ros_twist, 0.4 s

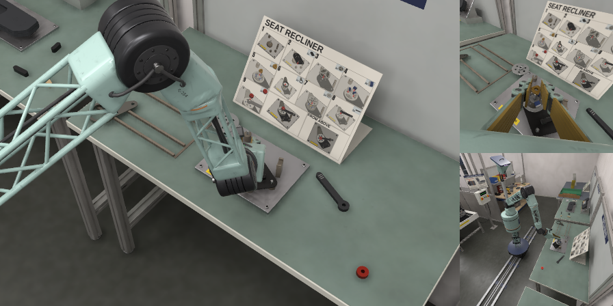R 727 -591 1006, 81 2 -59, 3 -100 0, 24. Base. Camera -339 -709 2242, 63 10 -77, 16 -99 0

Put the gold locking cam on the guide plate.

twist: {linear: {x: 0.001, y: -0.001, z: -0.020}, angular: {x: 0.00, y: 0.02, z: 0.00}}
gripper: {position: 0.014}
cmd_vel: {linear: {x: 0.000, y: 0.000}, angular: {z: 0.000}}
